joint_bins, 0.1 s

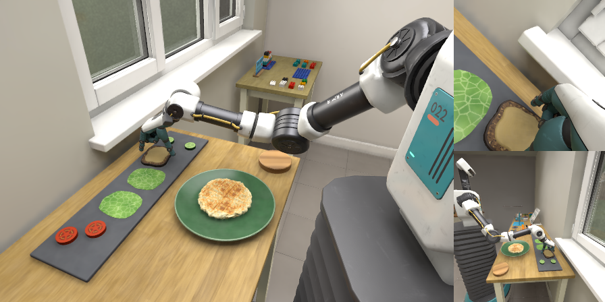R joints 25 32 74 28 -64 2, 552 -484 40, 1 0 -100, 98 -18 1, 64, tips 15 -7 124, 15 101 125, 6 44 74, -10 40 66, -21 39 60. Torso joints 424. Base. Camera 318 292 582, 1 -82 -57, -100 -2 2

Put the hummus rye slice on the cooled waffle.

128 127 125 128 130 127 172 128 128 128 128 128 128 128 128 128 128 128 128 128 128 128 128 128 128 128
